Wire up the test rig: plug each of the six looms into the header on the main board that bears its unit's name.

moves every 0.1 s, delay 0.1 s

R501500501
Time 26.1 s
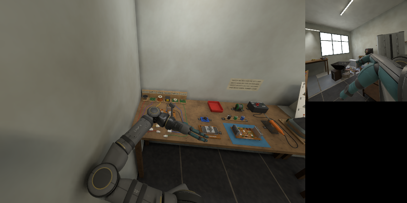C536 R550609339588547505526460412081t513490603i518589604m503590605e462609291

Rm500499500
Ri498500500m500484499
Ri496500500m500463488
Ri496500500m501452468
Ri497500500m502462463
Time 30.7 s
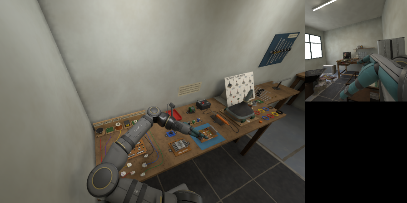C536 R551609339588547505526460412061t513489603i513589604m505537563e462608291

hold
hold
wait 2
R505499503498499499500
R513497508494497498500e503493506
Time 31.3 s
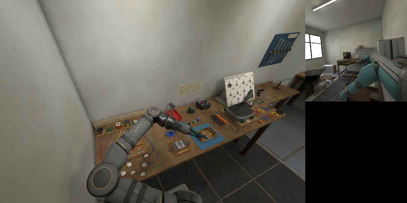C536 R550609339588547505526460412061t513489603i513589604m505537563e462608291

R525495516489493497500e507487513
R537495526483489497500e511480519
R548498537477484497500e516476526
R556504548471478499500e522470530
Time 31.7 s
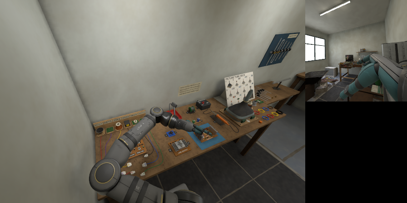C536 R557607343589545505530452418061t513489603i513589604m505537563e464605294

R561515559466471503500e528465532
R561530568463464509500e535460532
R554547575461458515500e543457531
R540564578462452522500e549455528
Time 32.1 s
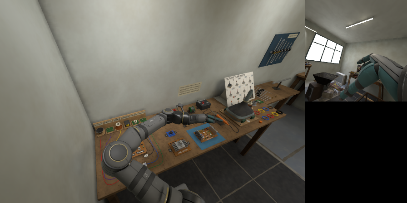C536 R575611359586549513548429449061t513489603i513589604m505537563e472595305

R520576576463446528500e555454522
R496580570466442534500e559454515
R471575558469440538500e561454506
R449561545475440540500e561457498
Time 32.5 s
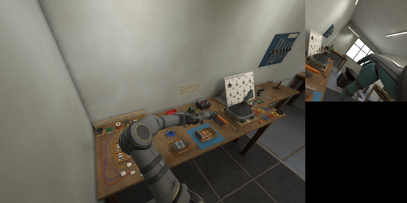C536 R584633383558577526577438513061t513489603i513589604m505537563e488581313

R433540532482443542500e558462491
R426518518487448541500e553467486
R427499503488454539500e548471482
R433487489488460534500e541475480
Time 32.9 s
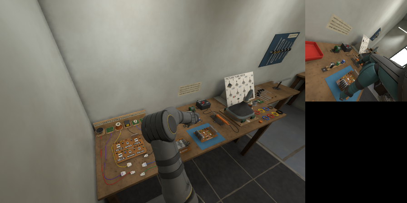C536 R564650396503597524568480570061t513489603i513589604m505537563e506569312

R439483482487468532500e533482483
R445486479486476528500e524489489
R453489481485483524500e517494494
R464492484487489518500e512497497
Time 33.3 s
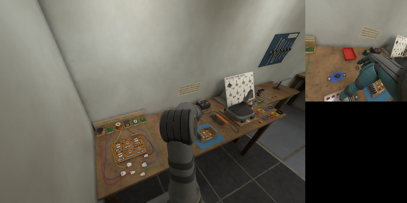C536 R543646392462592505538511592061t513489603i513589604m505537563e518562306

R476494488490493513500e508499499
hold
hold
hold
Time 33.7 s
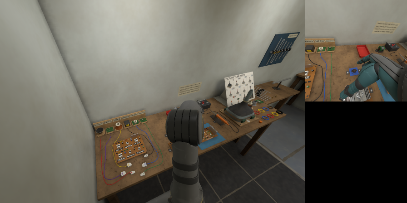C536 R533644387448585490526527593061t513489603i513589604m505537563e521561305

hold
R491510494501496502500t500502500i500499500
R482520488503491504500t500507501i499493501
R470534480505486507500t500512501i500488501
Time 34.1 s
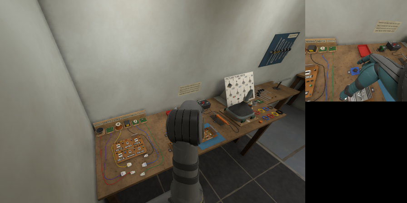C536 R532644386447584489524528593060t513490603i513588604m505537563e521561305

R464542476507483509500t500515501i500485501
R459548473508481511500t500513500i500487500
R457550472508480511500t500512500i500487500
R456550471508479511500t500513500i500488500
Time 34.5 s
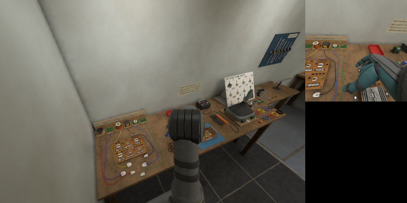C536 R522656379442580485506523597038t513504605i513573605m505537563e522563308

R456551472508479511500t500513500i500488500
R457552473509479511500t500510500i500490500
R460554475509480511500t500508500i500495500
R467552480508482510500t500503500i500497500
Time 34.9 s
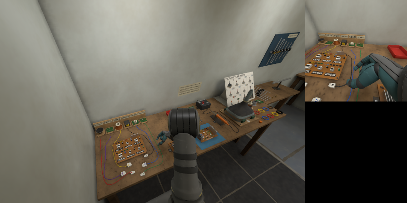C536 R507672370437574477481514597017t513518605i513559605m505537563e523570317

R474548486506485508500t500499500i500499500
R484534492504490505500t500510497i501488497m500500499
R492519496t500501500i500499500
R497507498501498501500t501512497i501490497m500500499
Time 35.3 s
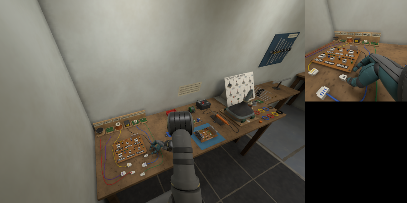C536 R498687364435570471463504593012t513522604i513555605m505537563e524584328

Rt500497501i499505501m500500501
R500500500m500500501
hold
hold
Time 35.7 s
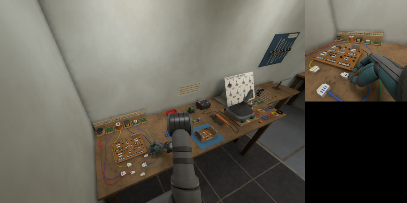C536 R497689364434570471462503592007t513526604i513553604m505537563e525586329

hold
R493501499
R486502499
R481504498
R482505498500501501500
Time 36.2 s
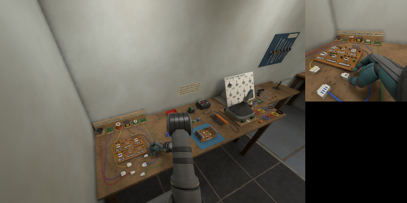C536 R495689364435570471462503592011t513523604i513555605m505537563e524586329

R488506496
R495507495
R500507494500500500500
R503506493
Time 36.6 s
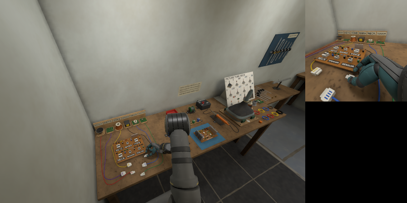C536 R491691363434569471462502593011t513523604i513555605m505537563e523587330

R504504491
R504502491
R503501494
R501502498
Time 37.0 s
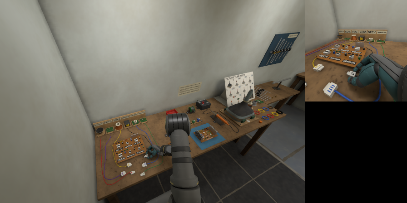C536 R492693360434569471462503593011t513523604i513555605m505537563e523587330

R500503500
R500504501
hold
hold
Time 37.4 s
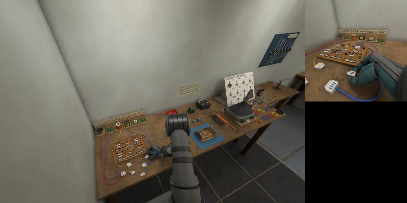C536 R492694360434569471462503593011t513523604i513555605m505537563e523588330

hold
R500500500
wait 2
R500500501500494500500
R500500502500489500500
R500500503500489500500
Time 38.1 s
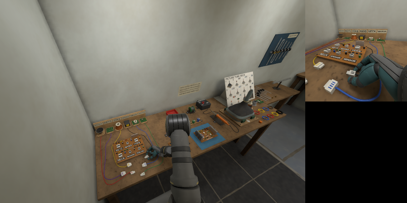C536 R492694360434569471462503592011t513523604i513555605m505537563e523589331

hold
R500500501
hold
hold
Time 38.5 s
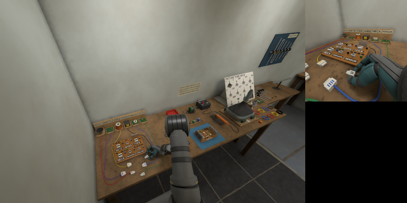C536 R492694360437569464453503588011t513523604i513555605m505537563e523590331

Rt500505500i500496500
hold
Rt500505500
Rt500504500i501496500
Rt500501500i500499500
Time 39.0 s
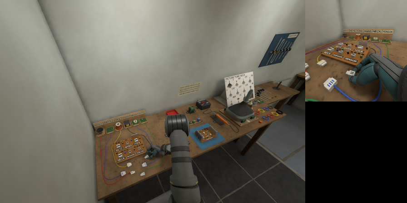C536 R492694360437569464453503588005t513527605i513552605m505537563e523590331

Rt500505498i501494498m500500498
Rt500509497i501491497m500500497
Rt501510497
R500495500501499499500t501510497i501491497m500500497
R500486500503498499500t501510497m500500497
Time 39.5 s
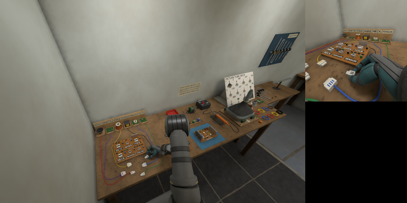C536 R492694360437569464453503588004t513528604i513551605m505537560e523590331

R500476500508495497500
R501469500514490495500t501510497i502490497m500500497
R502466501520485493500
R503465501524482492500t501511497m500500497
